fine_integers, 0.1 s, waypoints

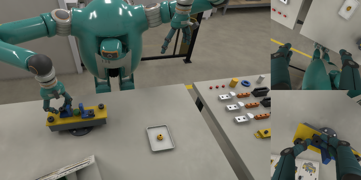R 418 -264 964, 0 0 -100, -51 86 0, 23, tips 0 -21 145, 12 19 147, -12 19 147. L 301 270 1152, 1 0 -100, 42 -91 1, 126, tips 0 75 145, 12 -74 147, -12 -74 147. Base. Camera 939 -50 1548, -69 15 -70, 20 98 2
41774,-26386,96403,8227,-30288,-20,2326,0,-2106,14538,1151,1933,14692,-1152,1928,14691,30062,27016,115202,30634,6744,146,12610,0,7514,14545,1152,-7403,14656,-1152,-7403,14656,0,0,0

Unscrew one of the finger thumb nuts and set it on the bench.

41784,-26391,96434,8225,-30265,-108,468,0,-1506,14338,1152,1433,14492,-1151,1428,14491,30023,26967,115211,30634,6742,144,12610,0,7514,14545,1152,-7403,14656,-1151,-7404,14656,45,-55,6
